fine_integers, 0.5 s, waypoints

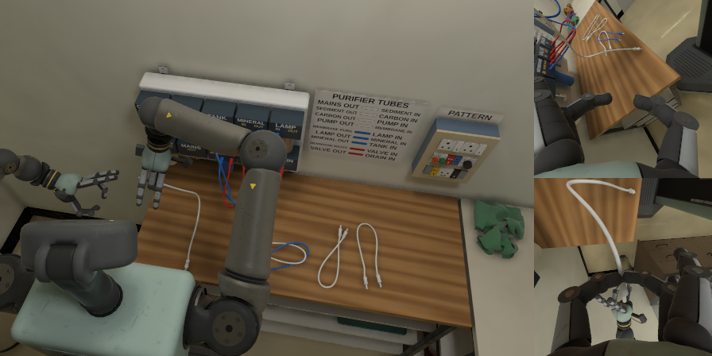R 456 87 344, -23 21 -95, -97 -10 21, 0, tips 0 -10 129, 23 77 145, 0 6 131, -23 77 145. L 428 273 224, -5 -84 -55, -66 44 -61, 27, tips 0 23 128, 23 -103 129, 0 -22 130, -23 -103 129. Base. Camera -133 -322 1329, 56 8 -83, 16 -99 2
45623,8743,34382,-22806,21026,4900,0,0,-1010,12862,2303,7732,14526,0,649,13075,-2303,7740,14547,42815,27262,22445,8516,-23229,12274,2722,0,2299,12841,2303,-10266,12915,0,-2193,13036,-2303,-10261,12868,0,0,0

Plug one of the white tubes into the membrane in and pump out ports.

47707,8663,40010,-18512,24716,4799,0,0,950,11364,2303,7698,14515,0,-2365,10371,-2303,7729,14555,43439,25061,21619,10264,-20846,11968,2744,0,2280,12850,2303,-10275,12942,0,-2154,13028,-2303,-10268,12860,-3,-19,0
